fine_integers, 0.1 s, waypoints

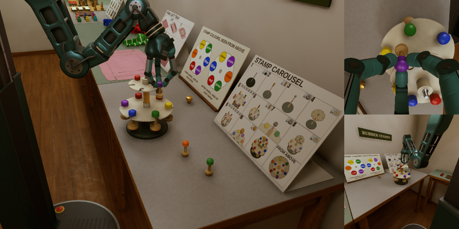R 449 -14 1072, 0 0 -100, -93 35 0, 15, tips 0 -16 152, 13 8 152, -14 8 152. Base. Camera 452 -903 1451, 4 87 -49, 100 -3 2
44870,-1352,107236,17833,-25844,44,1511,0,-1564,15161,1338,773,15198,-1426,824,15182,0,0,0

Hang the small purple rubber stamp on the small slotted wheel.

43897,-340,107121,17794,-25807,-40,63,0,-715,14762,287,151,14624,-277,74,14582,23,0,6
